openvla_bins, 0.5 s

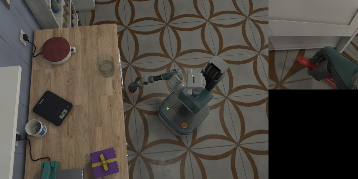R -28 20 2434, -21 71 67, -92 -37 10, 17, tips 16 29 124, 20 61 125, 4 61 125, -13 61 122, -27 60 109. Camera 2388, -1 -35 -94

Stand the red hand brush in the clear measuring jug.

131 111 113 102 119 132 6 126 127 129 128 128 128 128 128 128 128 128 128 128 128 128
